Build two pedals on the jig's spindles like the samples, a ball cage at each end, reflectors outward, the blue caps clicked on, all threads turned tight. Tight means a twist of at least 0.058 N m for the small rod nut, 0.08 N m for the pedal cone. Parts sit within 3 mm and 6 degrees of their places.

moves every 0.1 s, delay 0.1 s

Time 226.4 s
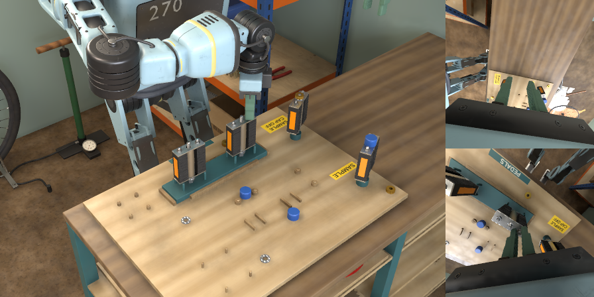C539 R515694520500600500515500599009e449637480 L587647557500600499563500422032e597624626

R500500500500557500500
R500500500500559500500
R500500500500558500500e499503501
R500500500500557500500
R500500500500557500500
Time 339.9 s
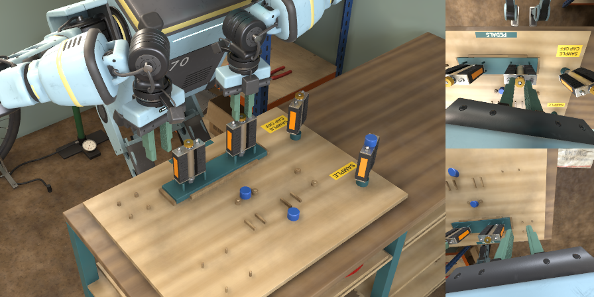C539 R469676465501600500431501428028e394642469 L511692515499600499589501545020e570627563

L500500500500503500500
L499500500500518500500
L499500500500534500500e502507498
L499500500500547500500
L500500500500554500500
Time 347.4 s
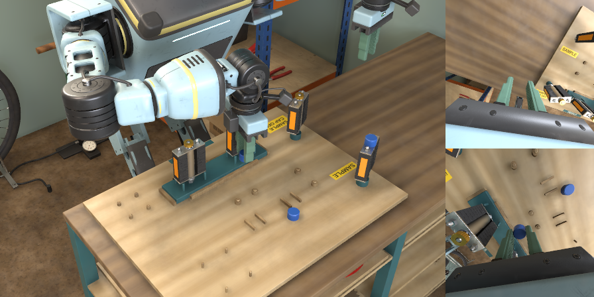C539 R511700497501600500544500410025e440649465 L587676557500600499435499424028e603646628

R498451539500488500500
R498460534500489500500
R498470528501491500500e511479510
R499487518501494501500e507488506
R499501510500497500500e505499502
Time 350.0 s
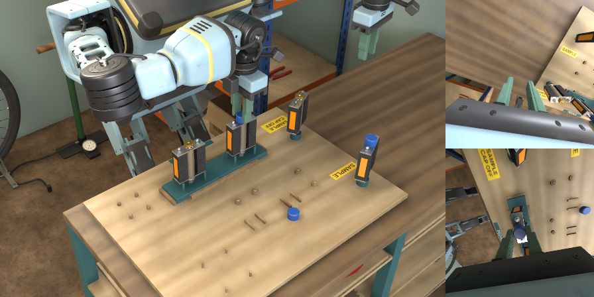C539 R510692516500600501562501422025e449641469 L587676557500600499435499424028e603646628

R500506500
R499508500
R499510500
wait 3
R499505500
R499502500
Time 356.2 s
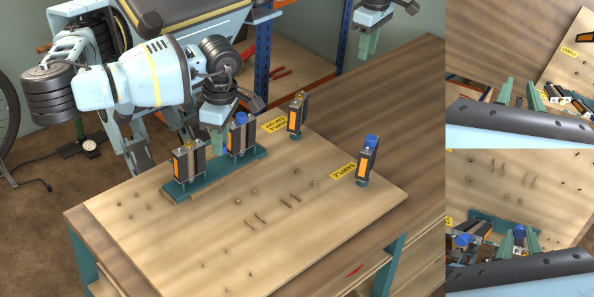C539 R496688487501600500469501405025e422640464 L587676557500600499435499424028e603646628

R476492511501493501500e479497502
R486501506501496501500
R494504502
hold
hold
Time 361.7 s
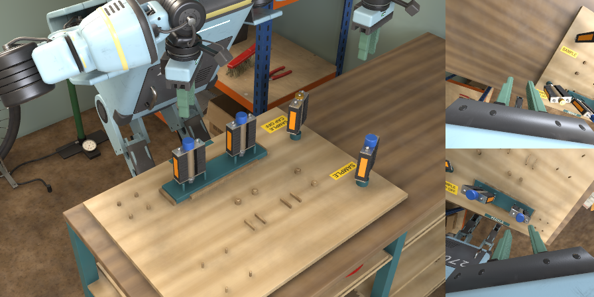C539 R481670493500600500480500402035e410633467 L587676557500600499435499424028e603646628

hold
hold
hold
hold
hold
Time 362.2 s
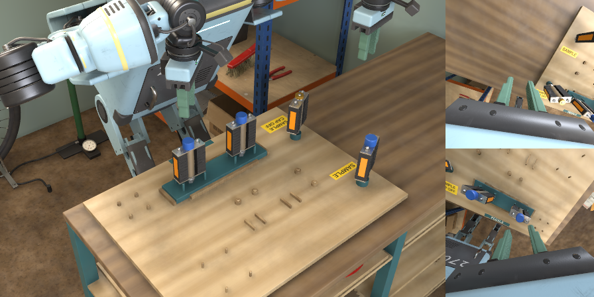C539 R481670493500600500480500402035e410633467 L587676557500600499435499424028e603646628

hold
hold
hold
hold
hold
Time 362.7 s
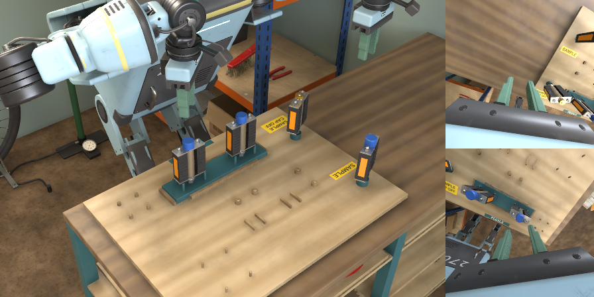C539 R481670493500600500480500402035e410633467 L587676557500600499435499424028e603646628

done
